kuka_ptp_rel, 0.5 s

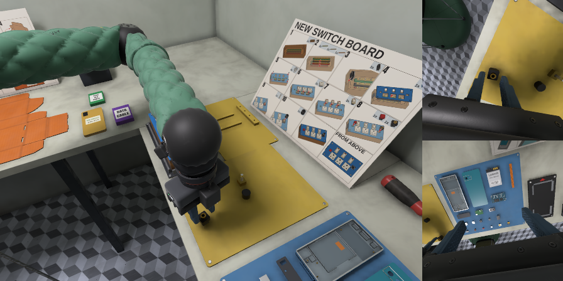R joints 93 60 -83 114 -85 98 -126, 703 -315 233, 0 0 -100, 0 -100 0, 110. L joints 75 35 -87 129 -104 94 16, 535 20 46, 0 1 -100, 97 23 0, 30. Torso joints 612. Base. Camera 459 -243 489, 28 69 -67, 90 -42 -6

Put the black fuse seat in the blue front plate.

R: PTP_REL {A1 -0.02, A2 0.01, A3 0.00, A4 -0.05, A5 0.00, A6 -0.02, A7 -0.06}
L: PTP_REL {A1 -0.07, A2 -0.09, A3 -0.05, A4 -0.14, A5 -0.09, A6 -0.03, A7 -0.05}
